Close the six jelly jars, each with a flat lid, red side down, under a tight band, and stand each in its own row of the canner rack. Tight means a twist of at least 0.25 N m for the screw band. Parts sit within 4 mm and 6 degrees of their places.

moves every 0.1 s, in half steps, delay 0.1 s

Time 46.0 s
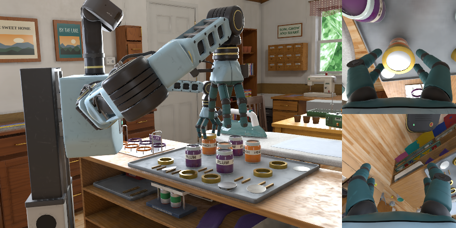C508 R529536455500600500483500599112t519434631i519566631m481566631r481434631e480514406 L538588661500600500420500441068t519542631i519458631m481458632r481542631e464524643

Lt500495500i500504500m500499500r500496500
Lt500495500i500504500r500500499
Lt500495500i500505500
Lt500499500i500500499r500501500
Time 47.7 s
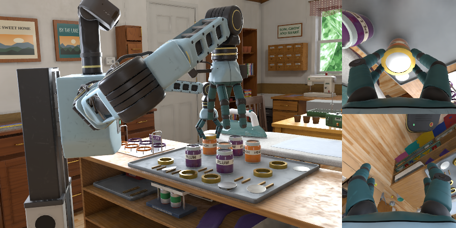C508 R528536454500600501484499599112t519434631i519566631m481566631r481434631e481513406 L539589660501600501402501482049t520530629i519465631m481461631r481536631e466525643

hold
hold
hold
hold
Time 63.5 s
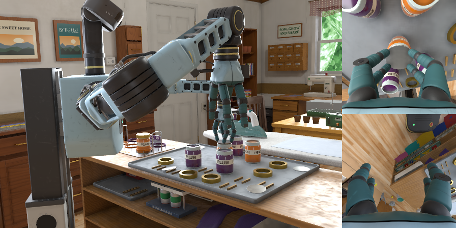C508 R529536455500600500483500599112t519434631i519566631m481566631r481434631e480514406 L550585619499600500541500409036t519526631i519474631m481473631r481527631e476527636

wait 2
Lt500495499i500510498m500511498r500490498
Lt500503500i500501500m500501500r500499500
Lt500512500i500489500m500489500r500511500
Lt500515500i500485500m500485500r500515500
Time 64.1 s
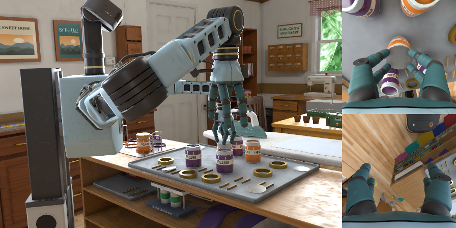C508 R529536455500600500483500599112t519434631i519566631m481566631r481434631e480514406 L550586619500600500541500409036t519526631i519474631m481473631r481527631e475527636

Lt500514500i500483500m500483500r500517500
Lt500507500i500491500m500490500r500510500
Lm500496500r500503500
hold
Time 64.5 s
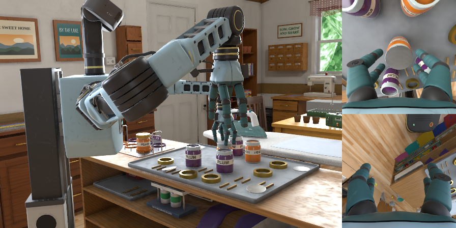C508 R529536455500600500483500599112t519434631i519566631m481566631r481434631e480514406 L550586619500600500541500409066t519542631i519459631m481459631r481542631e475527636

L494490501
L486474503500498500500e489486507
L457466508500496500500e469482524
L413470514500494500500t500499500e429482547
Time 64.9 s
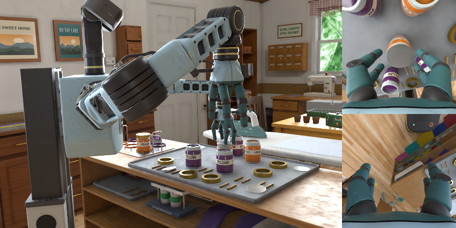C508 R529536455500600500483500599112t519434631i519566631m481566631r481434631e480513406 L549584619500600500541500409067t519542631i519458631m481458631r481542631e475526636

L374482521500494500500
L350492525498494500500
L342496527499492502500
L340498527499492502500
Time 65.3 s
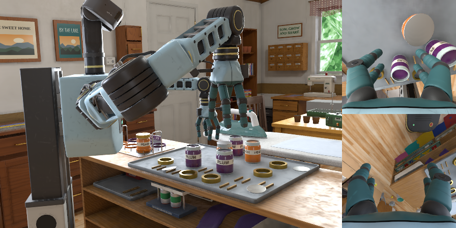C508 R529536455500600500483500599112t519434631i519566631m481566631r481434631e480513405 L530581623501600501545500410067t519541631i519458631m481458631r481542631e460524645

L340500527499492502500
L340504527499492502500
L345520524499492504500
L357546523499494504500
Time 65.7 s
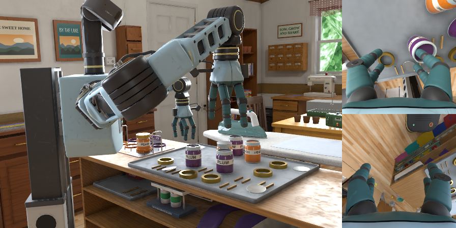C508 R529536455500600500483500599112t519434631i519566631m481566631r481434631e480513406 L504581627502600500549499413066t519541631i519458631m481458631r481542631e434527651

L385572517499496504500e388512479
L425586511e430508481
L460576505e467508491
L484548502
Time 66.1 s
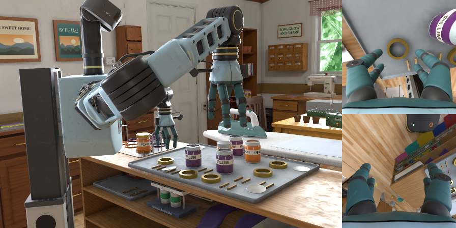C508 R529536455500600500484500599112t519434631i519566631m481566631r481434631e481513406 L487593630501600500551500414066t519541631i519458631m481458631r481542631e414529649

hold
hold
hold
hold
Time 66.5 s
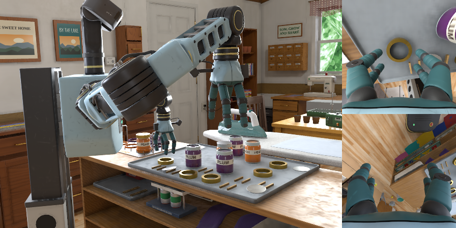C508 R529536455500600500483500599112t519434631i519566631m481566631r481434631e481513406 L486597630500600500551500414066t519541631i519458631m481458631r481542631e412529649

L500518500
L500538500
L500554500
L498556500
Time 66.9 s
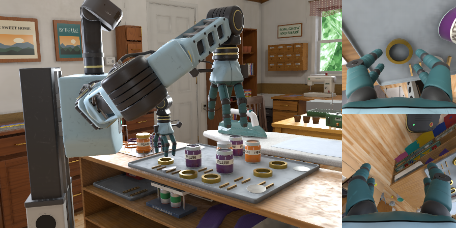C508 R529536455500600500483500599112t519434631i519566631m481566631r481434631e481513406 L486601630500600500551500414066t519541631i519458631m481458631r481542631e413529649

L498544500
L498530499
L498514499
hold
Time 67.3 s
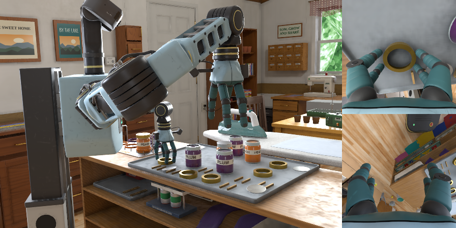C508 R529536455500600500483500599112t519434631i519566631m481566631r481434631e481513406 L486608631500600500551500414066t519541631i519458631m481458631r481542631e416529649

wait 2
Lt500495500i500506500m500505500r500495500
hold
Lt500495500m500505500r500495500
Lt499500500i500501500m500505500r500495500
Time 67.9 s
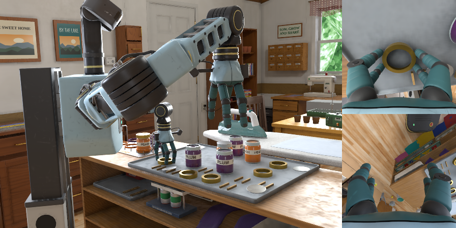C508 R529536455500600500483500599112t519434631i519566631m481566631r481434631e481513406 L486608630500600500551500414061t519538631i519461631m481461631r481539631e416529649

Lm500501500r500499500
Lt500489499i500517498m500516498r500484498
Lt500477495i500533492m500532492r500468492
Lt500469491i500544484m500544484r500456484
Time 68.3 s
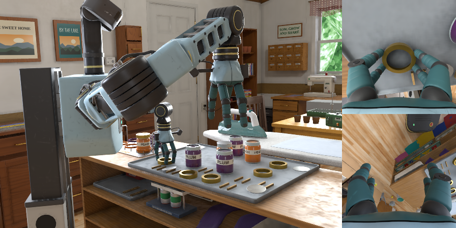C508 R529536455500600500483500599112t519434631i519566631m481566631r481434631e481513406 L486608630500600500551500414057t519537631i519463631m481463631r481537631e416529649

L498486500i500544484
L498464499t500472492
L500428498500494500500
L501392498500488500500
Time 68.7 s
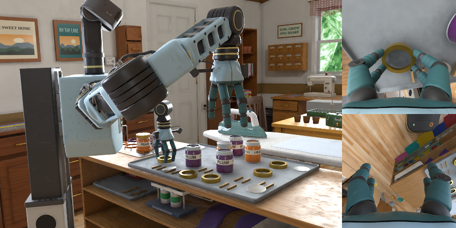C508 R529536455500600500483500599112t519434631i519566631m481566631r481434631e481513406 L486605630500600500551500414055t519534630i519463631m481464631r481535631e415529649

L514368497500484500500
L536358494500482500500
L565370489500482500500
L599390483500480500500
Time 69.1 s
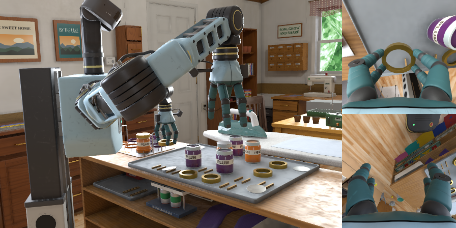C508 R529536455500600500483500599112t519434631i519566631m481566631r481434631e481513406 L489584630501600500558500419055t519534630i519463631m481464631r481535631e414528649

L624418477500480502500
L642442473500480502500e658476500
L651464471500480500500e657474488
L655480470500480498500e654476472
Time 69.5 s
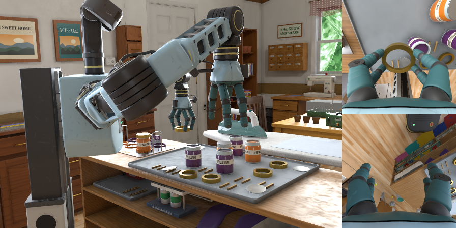C508 R529536455500600500483500599112t519434631i519566631m481566631r481434631e481513406 L509571627499600500567501426055t519534630i519463631m481464631r481535631e434526651

L655490470501480498500e650476457
L655496470501480498500
L645498472501480498500
L628498476501482496500
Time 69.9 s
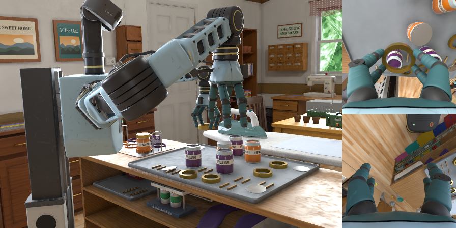C508 R529536455500600500483500599112t519434631i519566631m481566631r481434631e480513405 L535569622498600500575501434055t519534630i519463631m481464631r481535631e460522645

L594500482
L553500490
hold
L504500499501498498500
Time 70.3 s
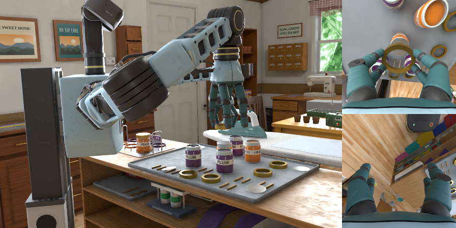C508 R529536455500600500483500599112t519434631i519566631m481566631r481434631e480513405 L550569619499600500579500439055t519534630i519463631m481464631r481535631e475521636

hold
hold
L498500500
L498504500
